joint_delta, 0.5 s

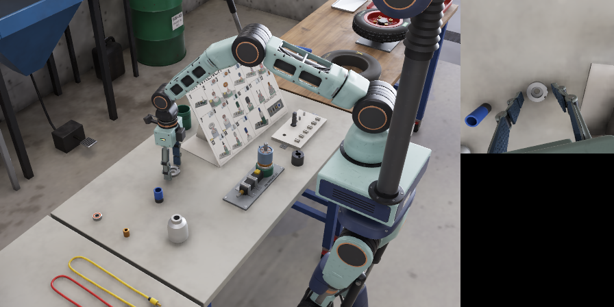R joints -15 65 0 70 0 46 -2, 623 157 844, 0 0 -100, 29 -96 0, 71. Torso joints 447. Base. Camera -330 1188 2029, 44 -64 -63, -83 -56 -1

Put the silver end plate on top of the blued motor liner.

R500499500501500499500458 B500500500
